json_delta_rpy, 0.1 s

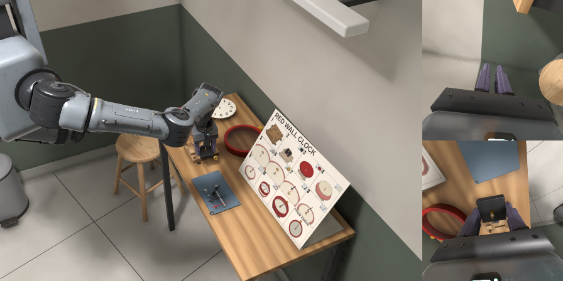R 559 -232 91, 5 3 -100, -92 39 -3, 55. L 430 282 41, 99 16 0, 0 0 -100, 16. Base. Camera -219 -1203 1279, 47 57 -68, 77 -64 0

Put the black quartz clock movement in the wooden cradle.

{"right": {"position": {"x": 3.3, "y": 8.7, "z": -0.4}, "rotation": {"roll": 0.9, "pitch": 0.2, "yaw": -10.3}, "grip": 0.48}}
